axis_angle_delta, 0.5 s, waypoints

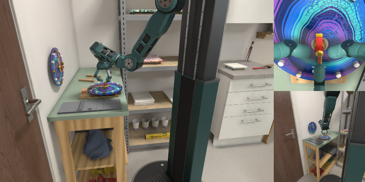R 269 -425 942, 0 0 -100, 74 67 0, 29, tips 0 -24 136, 20 11 136, -20 11 136. Base. Camera 582 684 1330, -41 -83 -38, -89 45 0

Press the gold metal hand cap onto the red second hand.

position: -0.6 0.1 1.2; rotation: -0.99 -0.04 0.10 0.4; gripper: 3.6; thumb: 0.0 -0.5 0.0; index: 0.5 0.3 0.0; middle: -0.5 0.3 0.0
